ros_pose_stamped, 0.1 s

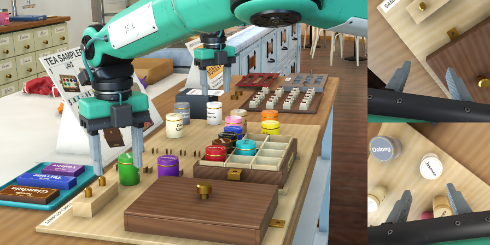R 650 -343 120, -1 1 -100, -71 -71 0, 61. L 641 349 130, 0 -1 -100, -70 -71 1, 63. Base. Camera 231 1196 451, 31 -92 -26, -95 -31 -3
right_pose: {position: {x: 0.6498, y: -0.3426, z: 0.1196}, orientation: {x: -0.924, y: 0.382, z: 0.006, w: 0.002}}
right_gripper: {position: 0.0614}
left_pose: {position: {x: 0.6409, y: 0.3485, z: 0.1297}, orientation: {x: 0.925, y: -0.380, z: 0.002, w: 0.004}}
left_gripper: {position: 0.0628}
base: {forward: 0.0000, left: 0.0000, turn_left: 0.000}

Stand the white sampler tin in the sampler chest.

right_pose: {position: {x: 0.6612, y: -0.3679, z: 0.1145}, orientation: {x: -0.924, y: 0.383, z: 0.004, w: 0.001}}
base: {forward: -0.0002, left: 0.0000, turn_left: 0.000}
